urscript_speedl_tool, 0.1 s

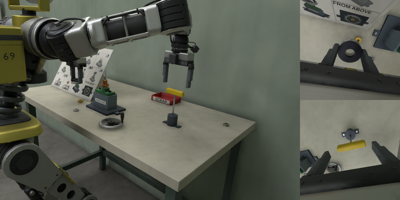R 120 201 914, 0 100 0, 75 0 -67, 104. L -356 275 1148, 0 100 0, 75 0 -66, 55. Base. Camera 388, 2 30 95, 100 -6 0

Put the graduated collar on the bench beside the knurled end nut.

speedl(in_tool([0.000, 0.000, 0.000, 0.00, 0.00, 0.00]), a=5) # right
rq_move(14) # right
speedl(in_tool([-0.028, -0.123, 0.195, 0.00, 0.00, 0.00]), a=5) # left
rq_move(152) # left
set_base([0.000, 0.000, 0.00])
